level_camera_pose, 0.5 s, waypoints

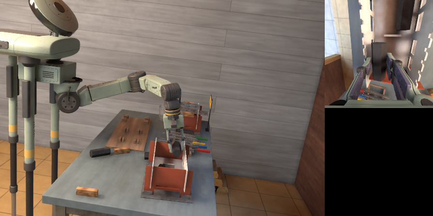R 120 522 1314, 22 98 0, -97 22 2, 36. Base. Camera 659, 3 26 96, 99 -11 0
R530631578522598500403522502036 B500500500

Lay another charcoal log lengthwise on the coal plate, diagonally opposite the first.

R530645578522598500403522502028
